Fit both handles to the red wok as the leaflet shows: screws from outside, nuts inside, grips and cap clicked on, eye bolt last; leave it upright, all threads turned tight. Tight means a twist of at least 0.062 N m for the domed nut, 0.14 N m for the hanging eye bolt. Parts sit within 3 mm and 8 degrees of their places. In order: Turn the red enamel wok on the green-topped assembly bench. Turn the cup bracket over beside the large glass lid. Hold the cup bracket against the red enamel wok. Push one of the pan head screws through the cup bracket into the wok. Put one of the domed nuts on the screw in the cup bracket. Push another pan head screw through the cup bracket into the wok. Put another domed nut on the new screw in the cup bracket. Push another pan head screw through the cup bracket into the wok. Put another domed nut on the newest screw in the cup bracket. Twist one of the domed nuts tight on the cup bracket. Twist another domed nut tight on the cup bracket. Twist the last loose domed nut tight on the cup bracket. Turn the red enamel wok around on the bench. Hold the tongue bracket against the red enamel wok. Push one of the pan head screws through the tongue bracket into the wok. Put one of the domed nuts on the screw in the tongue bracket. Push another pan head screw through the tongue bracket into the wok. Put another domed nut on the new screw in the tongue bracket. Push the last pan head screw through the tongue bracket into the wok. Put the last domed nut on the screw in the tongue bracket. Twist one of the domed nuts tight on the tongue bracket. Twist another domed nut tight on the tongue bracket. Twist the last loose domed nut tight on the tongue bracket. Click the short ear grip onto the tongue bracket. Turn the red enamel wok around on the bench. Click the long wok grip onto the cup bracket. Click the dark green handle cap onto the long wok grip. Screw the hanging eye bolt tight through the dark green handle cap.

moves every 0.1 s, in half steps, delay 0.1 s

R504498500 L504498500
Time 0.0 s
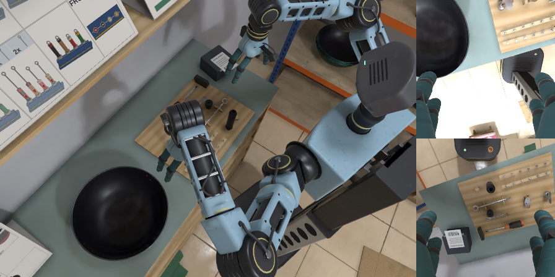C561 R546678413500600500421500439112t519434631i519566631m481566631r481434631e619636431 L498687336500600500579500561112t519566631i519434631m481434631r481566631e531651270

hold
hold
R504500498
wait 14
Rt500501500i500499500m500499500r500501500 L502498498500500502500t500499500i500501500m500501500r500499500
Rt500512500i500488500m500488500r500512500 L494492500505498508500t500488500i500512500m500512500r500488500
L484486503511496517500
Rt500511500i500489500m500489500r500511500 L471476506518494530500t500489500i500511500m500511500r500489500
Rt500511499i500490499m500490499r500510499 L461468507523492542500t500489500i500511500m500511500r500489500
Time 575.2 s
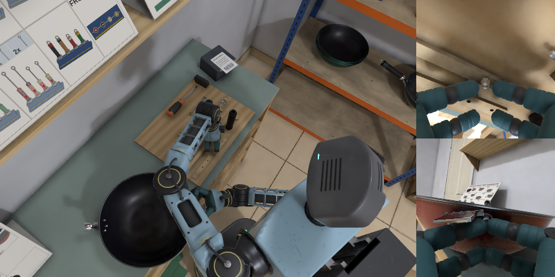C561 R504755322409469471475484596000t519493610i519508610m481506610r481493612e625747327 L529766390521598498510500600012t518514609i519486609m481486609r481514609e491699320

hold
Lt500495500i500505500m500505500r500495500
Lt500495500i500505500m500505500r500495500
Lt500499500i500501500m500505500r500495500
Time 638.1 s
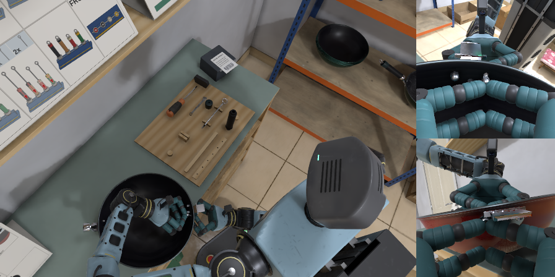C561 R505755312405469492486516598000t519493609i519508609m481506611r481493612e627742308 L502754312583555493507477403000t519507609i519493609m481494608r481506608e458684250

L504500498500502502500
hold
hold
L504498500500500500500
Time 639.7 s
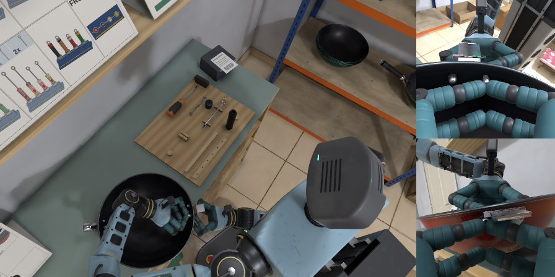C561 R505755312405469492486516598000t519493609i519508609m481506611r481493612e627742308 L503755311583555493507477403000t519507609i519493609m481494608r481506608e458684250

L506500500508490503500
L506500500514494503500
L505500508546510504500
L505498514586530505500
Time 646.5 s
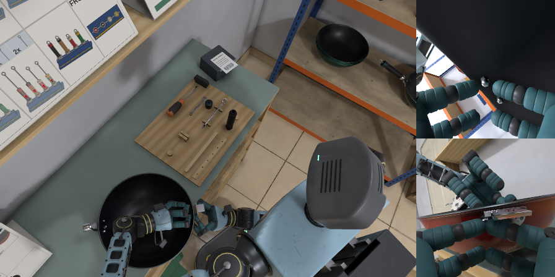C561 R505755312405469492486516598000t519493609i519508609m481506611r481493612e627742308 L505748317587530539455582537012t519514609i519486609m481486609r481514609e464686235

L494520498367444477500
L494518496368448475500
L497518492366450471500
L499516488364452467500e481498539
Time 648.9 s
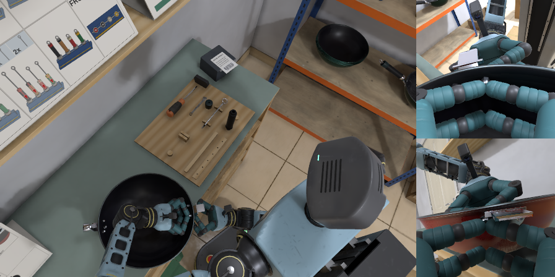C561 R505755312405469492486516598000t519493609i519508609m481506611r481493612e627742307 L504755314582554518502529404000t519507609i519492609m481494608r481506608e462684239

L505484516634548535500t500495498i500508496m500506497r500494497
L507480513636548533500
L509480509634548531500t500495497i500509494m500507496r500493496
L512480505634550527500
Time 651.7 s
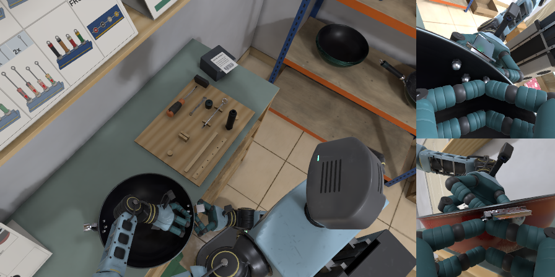C561 R505755312405469492486516598000t519492609i519508609m481506611r481493612e627742307 L504754309582557498537443427000t519506609i519493610m481495608r481505608e461689242

hold
Lt500495496i500509493m500507494r500493494
Lt500500499i500500499m500501500r500501500
Lt500502500i500498500m500498500r500502500
Lt500505500i500495500m500496500r500504500
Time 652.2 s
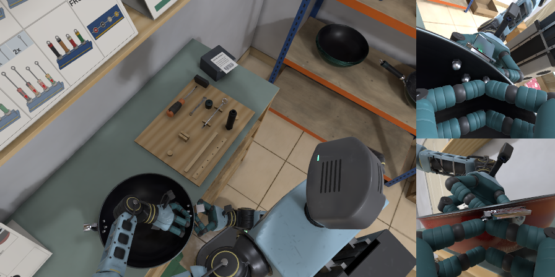C561 R505755312405469492487516598000t519492609i519508609m481506611r481493612e627742307 L504754309582557498537443427000t519506609i519492610m481495608r481506609e461689242

Lt500508500i500492500m500493499r500506499
Lt500506500i500492500m500494500r500506500
Li500497499m500495500
hold
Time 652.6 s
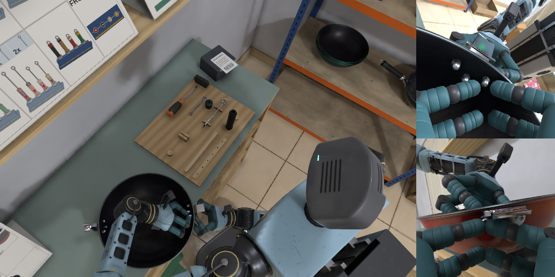C561 R505755312405469492486516598000t519492609i519508609m481506611r481493612e627742307 L504754309582557498537443427011t519513609i519486610m481489608r481511609e461689242

Li500501500
hold
L504496498478492498500
L502490494438476495500
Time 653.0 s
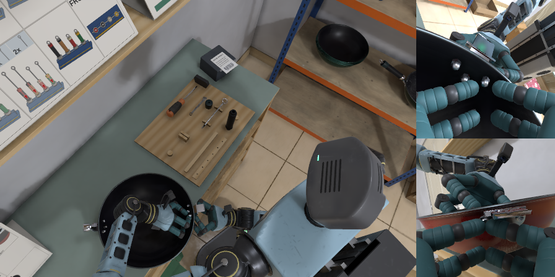C561 R505755312405469492486516598000t519492609i519508609m481506611r481493612e627742307 L504754309582557498537443427012t519514609i519486609m481486609r481514609e461689242

L505484490400462490500e491506533
L507480491375452486500e488504543
L508478495365448481500e491508541
L510478499361444479500
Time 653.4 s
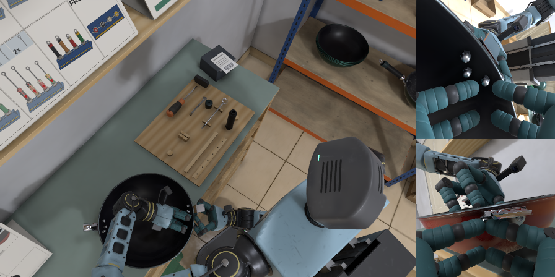C561 R505755312405469492487516598000t519492609i519508609m481506611r481493612e627742307 L505752308586549489543417464012t519514609i519486609m481486609r481514609e460690246

L510478503361442477500
L509480507361438479500
L509480511363436479500
L509484515365434483500
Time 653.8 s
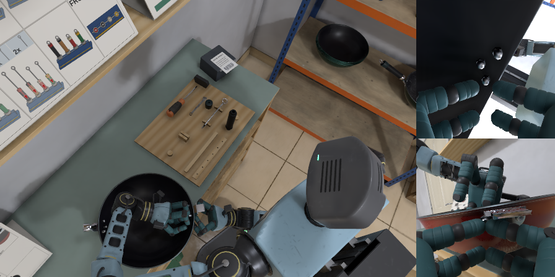C561 R505755312405469492487516598000t519492609i519508609m481506611r481493612e627742307 L506748308595528488530416545012t519514609i519486609m481486609r481514609e460692250

L507486519365434485500
L504490520364436489500
L502494522364438489500e505476468
L500498522365440487500
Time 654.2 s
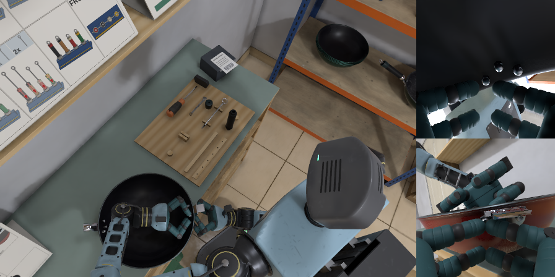C561 R505755312405469492486516598000t519492609i519508609m481506611r481493612e627742307 L507745311598517508497471596012t519514609i519486609m481486609r481514609e460691246

L498504522365438483500
L494506520367436477500
L493510515370432473500
L491512513372432474500
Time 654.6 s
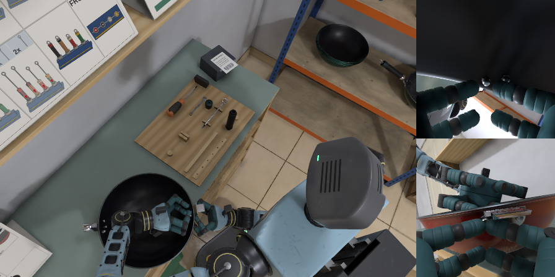C561 R505755312405469492486516598000t519492609i519508609m481506611r481493612e627742308 L506746315594522527466544583012t519514609i519486609m481486609r481514609e462687240

L491516509372434476500
L494518505369438477500
L494520502369442477500
L494518500367444477500
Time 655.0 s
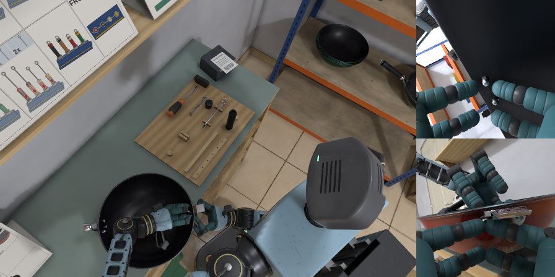C561 R505755312405469492486516598000t519492609i519508609m481506611r481493612e627742308 L504749317585534540456588518012t519514609i519486609m481486609r481514609e464685234

L494518496368448475500
L497518492364452471500
L499518486364452467500e481498541
L501516482364450467500
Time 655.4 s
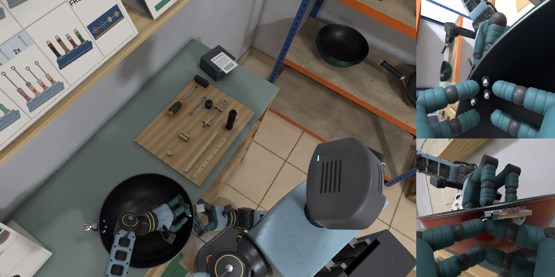C561 R505755312405469492486516598000t519492609i519508609m481506611r481493612e627742307 L503752316580550533475578443012t519514609i519486609m481486609r481514609e464684234

L504512480366446473500
L506506478365444481500
L508502481386452491500
L505500486426468496500
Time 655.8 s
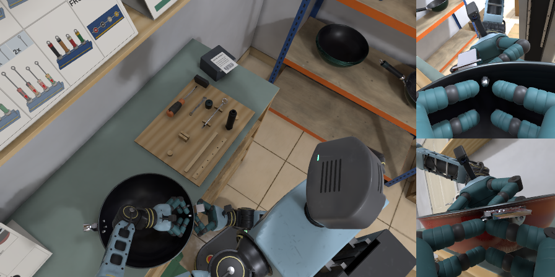C561 R505755312405469492487516598000t519492609i519508609m481506611r481493612e627742307 L503755313582554516507518402012t519514609i519486609m481486609r481514609e462684240

hold
hold
hold
hold
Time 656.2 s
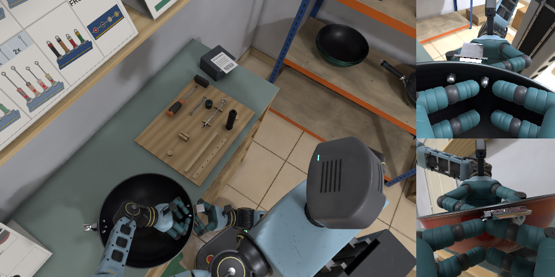C561 R505755312405469492486516598000t519492609i519508609m481506611r481493612e627742307 L504755311582557510521486403012t519514609i519486609m481486609r481514609e461683241

L502500502t500495500i500505500m500505500r500495500
hold
Lt500495500i500505500r500495500
Lt500495500i500505500m500505500r500495500
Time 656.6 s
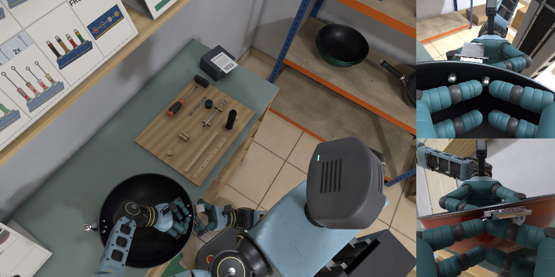C561 R505755312405469492486516598000t519492609i519508609m481506611r481493612e627742307 L504755311582557510521486403004t519510609i519490609m481490609r481510609e461683241

L502498500t500495500i500505500m500505500r500495500
L502498500506504500500t500496500i500505500
L501498508542518503500t500498498i500503497m500502498r500498498
L503500514582534507500t500497497i500505495m500503497r500496496
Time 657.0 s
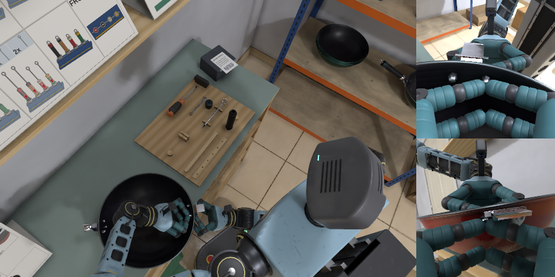C561 R505755312405469492486516598000t519492609i519508609m481506611r481493612e627742308 L503755312582557510520488403000t519507610i519492611m481493609r481506610e461683241

L505496518613548513500t500495496i500508494m500506496r500494495
L504494520627554520500m500506496r500493496
L505488518632554529500i500508495m500506496r500493496
L505484516634550535500t500494496i500509494m500507495r500493495
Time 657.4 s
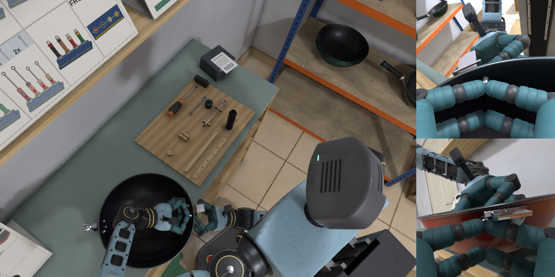C561 R505755312405469492486516598000t519492609i519508609m481506611r481493612e627742307 L503754315582553522494545411000t519507609i519493609m481494608r481505608e462684239

L507482513636548535500
L509480509634548531500t500493495i500510493m500508494r500492494
L510480505634550527500
L512480501635552523500t500492494i500511493m500509494r500491493
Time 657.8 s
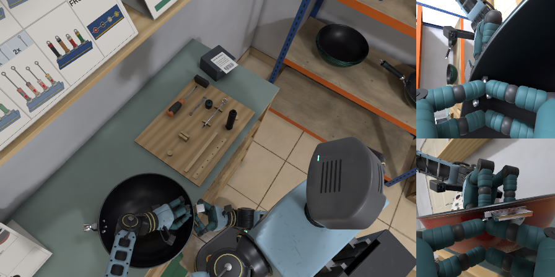C561 R505755312405469492486516598000t519492609i519508609m481506611r481493612e627742308 L504751317581545537464588470000t519507610i519493609m481494608r481505609e464684233

L512480497633556523500
L512482495631560523500t500491493i500512492m500510493r500490492e485514535
L515482491630566525500e482514545
L513486487630570527500t500491492i500513491m500511491r500489491e482514549
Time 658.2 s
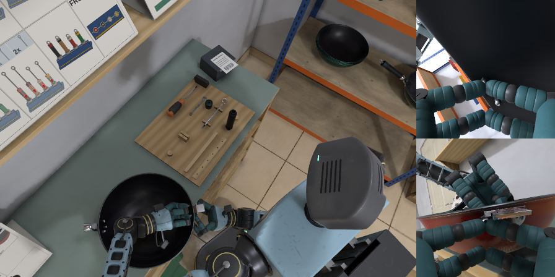C561 R505755312405469492487516598000t519493609i519508609m481506611r481493612e627742307 L506748317589528537456577546000t519507610i519493609m481495608r481505609e464686235

L513488483630568525500e484514545
L510492481633564521500t500490491i500513490m500512490r500488490
L508496479635560515500
L506500476638560511500
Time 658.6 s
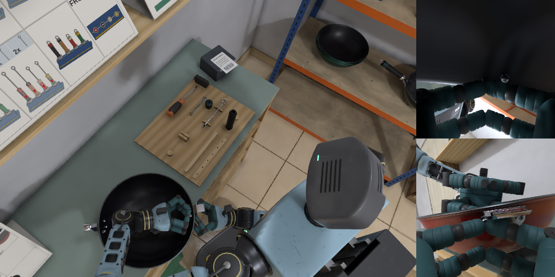C561 R505755312405469492487516598000t519493609i519508609m481506611r481493612e627742307 L507746314596520520477517596000t519507610i519493609m481495608r481505608e461688242

L504504476636562509500
L502508478636566511500t500492493i500510494m500508494r500491493
L499512482635568515500t500494495i500507497m500505496r500494496
L499514484635568517500t500496496i500504499m500503498r500497498
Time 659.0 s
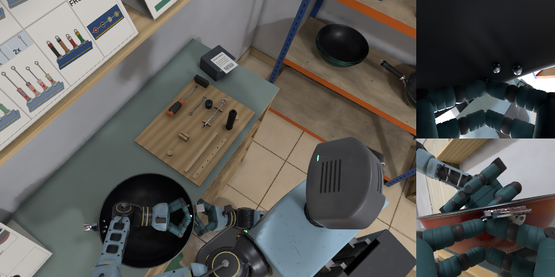C561 R505755312405469492486516598000t519493609i519508609m481506611r481493612e627742307 L507747310598519500510445583000t519507610i519493609m481495608r481505609e460692247

L497516488635568521500e497496514
L497518492637566523500e498488500
L496520496639562523500
L496520500639558521500t500495496i500506497m500505497r500495496
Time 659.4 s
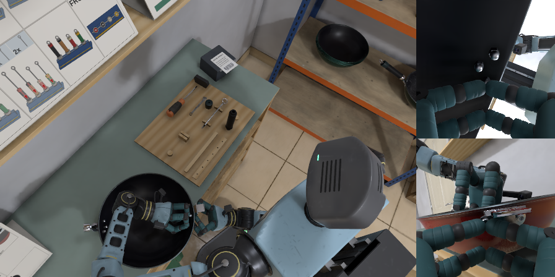C561 R505755312405469492486516598000t519493609i519508609m481506611r481493612e627742307 L506749308593534486536410525000t519507609i519493610m481494609r481506609e460692250

L496520506639556519500
L495518508633552517500t500494496i500507496m500506496r500494495
L497514508597538512500
L500508504556522507500i500508495m500507495r500493495
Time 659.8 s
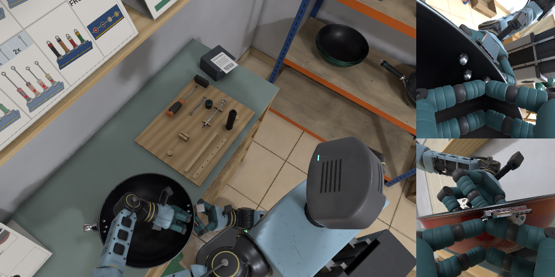C561 R505755312405469492486516598000t519492609i519508609m481506611r481493612e627742307 L504753309584555494540432439000t519506609i519493610m481494609r481505609e461690244

Lt500494496i500509494
Lt500494495i500510493m500508494r500492494
hold
Lt500493495i500511492m500509493r500491493
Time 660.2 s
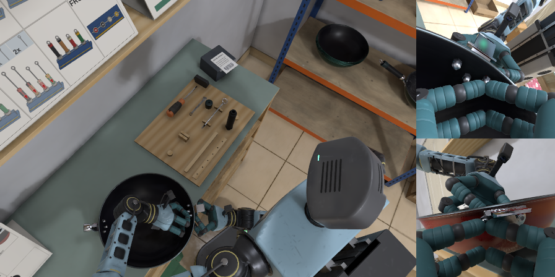C561 R505755312405469492486516598000t519492609i519508609m481506611r481493612e627742307 L504754309582557498537444426000t519506609i519493610m481494608r481505609e461689242

Lt500496498i500506497m500504497r500495497
Lt500500501i500500501m500499500r500501500
Lt500502500i500498500m500498500r500502500
Lt500505500i500495500m500496500r500504500
Lt500508500i500492500m500494500r500507500
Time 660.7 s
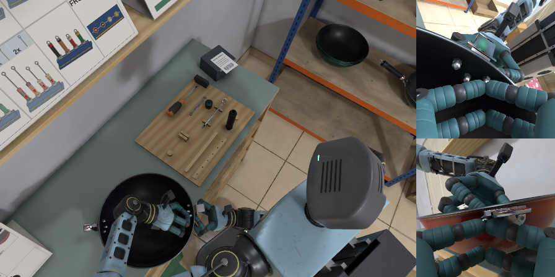C561 R505755312405469492487516598000t519492609i519508609m481506611r481493612e627742307 L504754309582557498537444426000t519507609i519492610m481493609r481507609e461689242

Lt500506500i500494499m500494500
Li500497499
L502498500
hold
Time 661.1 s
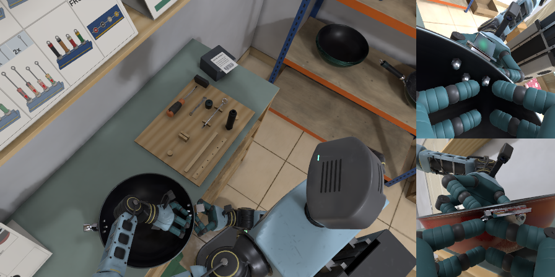C561 R505755312405469492486516598000t519492609i519508609m481506611r481493612e627742307 L504754309582557498537443426012t519514609i519486609m481487609r481513609e461689242

hold
L502496498478492498500
L502490494438476495500
L503484490398462490500
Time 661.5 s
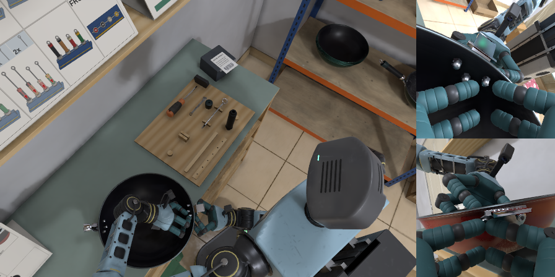C561 R505755312405469492486516598000t519492609i519508609m481506611r481493612e627742307 L504754309582556497538442428012t519514609i519486609m481486609r481514609e461689242

L507480491375452486500e488506545
L508478495365448483500e490510543
L510478499361444479500e493510536
L512478503361442479500
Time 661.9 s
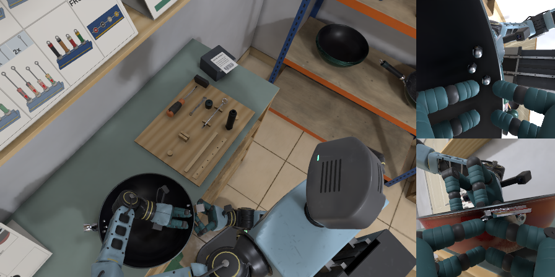C561 R505755312405469492487516598000t519492609i519508609m481506611r481493612e627742307 L505751307588545486543411484012t519514609i519486609m481486609r481514609e460691248

L511478507361438477500
L509480511363436479500
L507484515365434481500
L507486519365434485500
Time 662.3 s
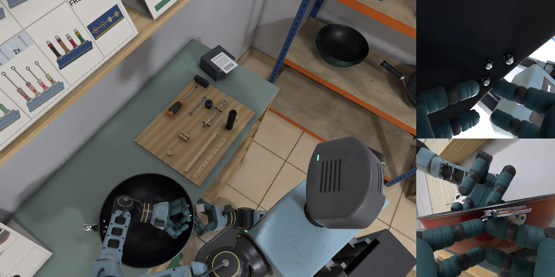C561 R505755312405469492486516598000t519492609i519508609m481506611r481493612e627742307 L507747309598521494519432570012t519514609i519486609m481486609r481514609e460692250

L504490520364436489500
L502494522364438491500
L500498522364440489500
L498504522365438483500e507474466
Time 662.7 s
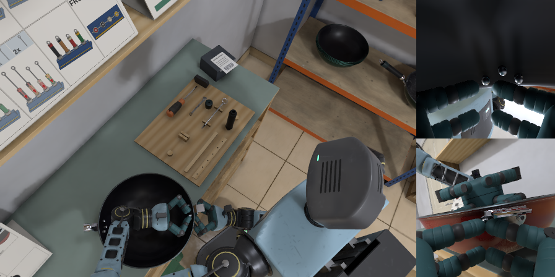C561 R505755312405469492486516598000t519492609i519508609m481506611r481493612e627742307 L507745313597518515485499599012t519514609i519486609m481486609r481514609e461690244

L496506520367434477500e511480465
L493510517370432473500e513482461
L491514513372432474500e514480457
L491516509372434476500e515482461
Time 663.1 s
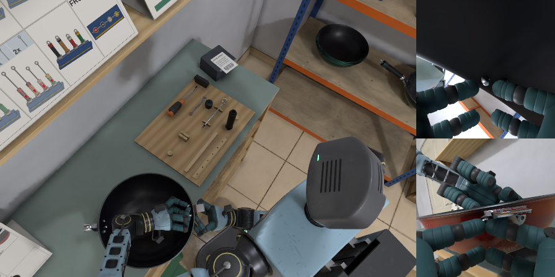C561 R505755312405469492486516598000t519492609i519508609m481506611r481493612e627742308 L506747316591525534459566563012t519514609i519486609m481486609r481514609e462687239

L492518505369438477500
L494518502369442479500
L494518498367446477500
L496518496368448475500
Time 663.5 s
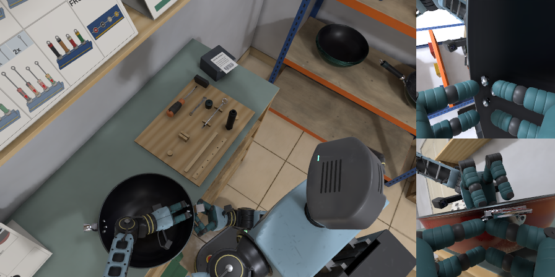C561 R505755312405469492486516598000t519492609i519508609m481506611r481493612e627742308 L504750317582541539460591488012t519514609i519486609m481486609r481514609e464684233

L497518492366452471500
L499518488364452469500
L501516482364448467500
L504512480366444473500
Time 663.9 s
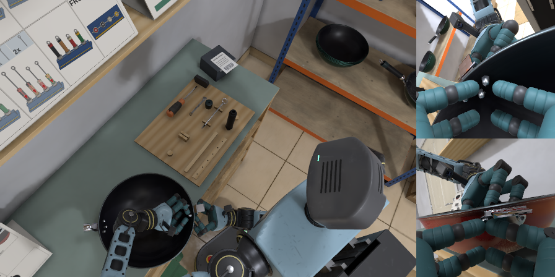C561 R505755312405469492486516598000t519492609i519508609m481506611r481493612e627742307 L503754316581552526486560421012t519514609i519486609m481486609r481514609e463684236

L506506476365442481500
L506502480387452489500
L505500486426468496500
hold
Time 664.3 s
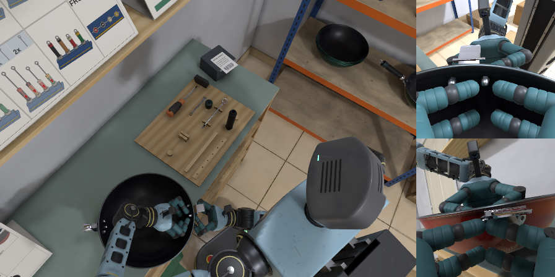C561 R505755312405469492486516598000t519492609i519508609m481506611r481493612e627742307 L503755312582556512517495402012t519514609i519486609m481486609r481514609e461684240

hold
hold
hold
Lt500495500i500505500m500505500r500495500
hold
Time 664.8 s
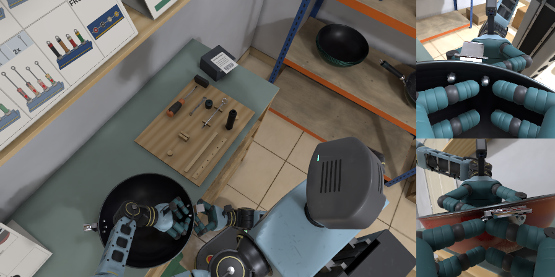C561 R505755312405469492486516598000t519492609i519508609m481506611r481493612e627742307 L504755311581557510521486403012t519514609i519486609m481486609r481514609e461684241

Lt500495500i500505500m500505500r500495500
Lt500495500i500505500m500505500r500495500
L504498500498502500500t500495500i500505500m500505500r500495500
L504498502506504498500t500499500i500501500m500501500r500499500
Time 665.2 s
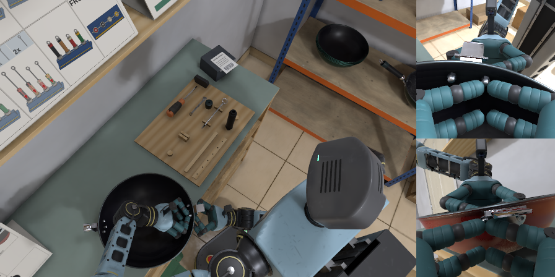C561 R505755312405469492486516598000t519492609i519508609m481506611r481493612e627742307 L504755311581557510521486403002t519509609i519491609m481491609r481509609e461684241

L503500508542518501500t500498498i500504497m500504497r500496497
L503500514584534505500i500505496r500496496
L503496518613548513500t500497498i500505497m500504497r500495497
L504492520627554520500t500496498m500504497r500495497
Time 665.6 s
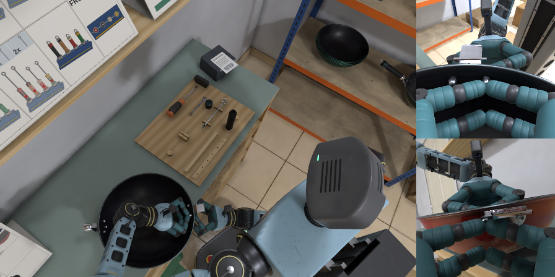C561 R505755312405469492486516598000t519492609i519508609m481506611r481493612e627742307 L504755313582556513513504401000t519507609i519493609m481494608r481506609e461684240

L505488518632554529500i500506497m500505497r500495497
L505484516634550533500t500496497i500506496r500494496
L507482513636548533500t500495496i500507495m500506496
L509480509634548529500
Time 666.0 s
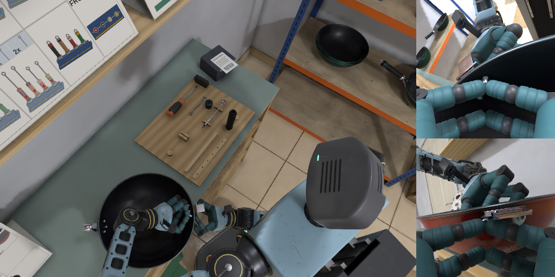C561 R505755312405469492486516598000t519492609i519508609m481506611r481493612e627742307 L504753316581552528482567428000t519507609i519493609m481494608r481506609e463685236

L510480505634548527500i500508495m500507495r500493495
L510480501635552523500
L512480497633556523500t500494495i500509494m500508494r500492494e490508519
L512482495631560523500e485510535
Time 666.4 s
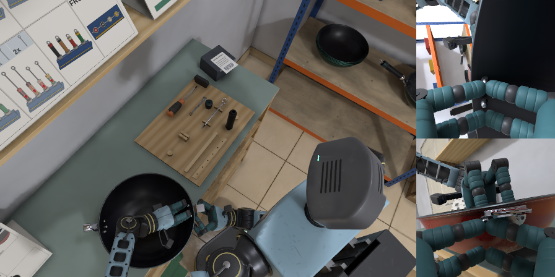C561 R505755312405469492486516598000t519493609i519508609m481506611r481493612e627742307 L505750317583538540459591499000t519507609i519493608m481494608r481505609e465685233

L513482491630566525500t500493494i500510493m500509493r500491493
L513486487630568525500
L511488483633566523500t500492493i500511492m500510492r500490491
L510492481633562519500
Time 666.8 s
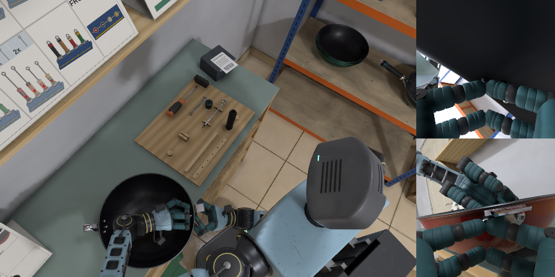C561 R505755312405469492487516598000t519493609i519508609m481506611r481493612e627742307 L506747316592524531461559571000t519507609i519493608m481494608r481505608e462687239

L508496479635560515500
L506500476636560511500t500493494i500508495m500507494r500492494
L504504478638562511500t500495496i500505498m500504497r500495497e490516543
L502508478636564511500t500497497i500503499m500503498r500497498
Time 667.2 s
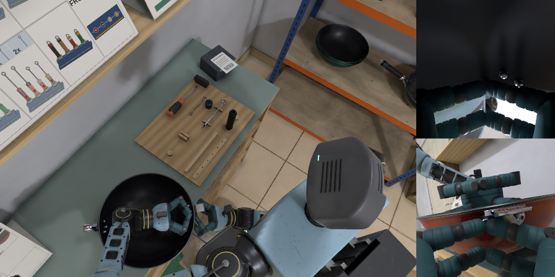C561 R505755312405469492487516598000t519493609i519508609m481506611r481493612e627742307 L507746312598517513489489599000t519507609i519493608m481495608r481505608e461691245

L499512482635566515500
L497514484635568517500
L497518488637566519500t500496497i500505498m500505497r500495497
L497520492637564521500
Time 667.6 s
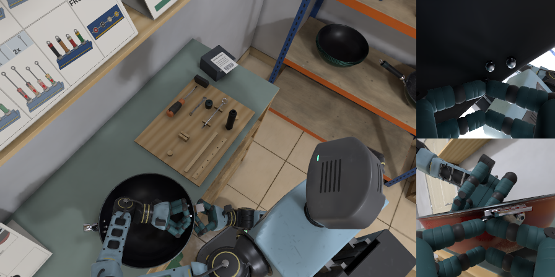C561 R505755312405469492486516598000t519493609i519508609m481506611r481493612e627742307 L507748309597523492523425562000t519507609i519493609m481494608r481506609e460692250

L496520496639560523500t500497498i500504498m500503498r500496497
L496520500639558523500
L496520504639556519500
L495518508633552515500
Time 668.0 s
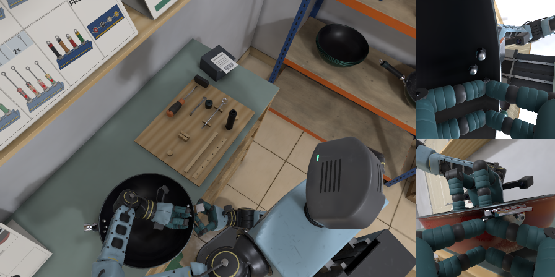C561 R505755312405469492486516598000t519493609i519508609m481506611r481493612e627742307 L506751308588545486543411484000t519506608i519493609m481494608r481506609e460691248

L498514506596538510500
L500508504556522507500
hold
hold
